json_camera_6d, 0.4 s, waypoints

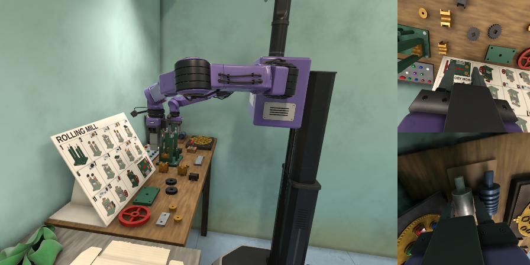R -168 8 1575, -4 97 25, 99 7 -12, 47. L -177 54 947, -4 97 26, -16 25 -96, 41. Base. Camera 452, 4 -97 -25
{"right": {"position": [-0.168, 0.008, 1.575], "rotation": [0.138, -0.242, 0.960, 0.990, 0.073, -0.124], "gripper": 0.047}, "left": {"position": [-0.177, 0.054, 0.947], "rotation": [0.987, 0.081, -0.142, -0.157, 0.246, -0.957], "gripper": 0.041}, "base": [0.000, 0.000, 0.000]}

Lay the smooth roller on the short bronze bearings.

{"right": {"position": [-0.167, 0.009, 1.576], "rotation": [0.148, -0.242, 0.959, 0.988, 0.076, -0.133], "gripper": 0.029}, "left": {"position": [-0.176, 0.054, 0.947], "rotation": [0.987, 0.081, -0.141, -0.157, 0.246, -0.957], "gripper": 0.041}, "base": [0.000, 0.000, 0.000]}
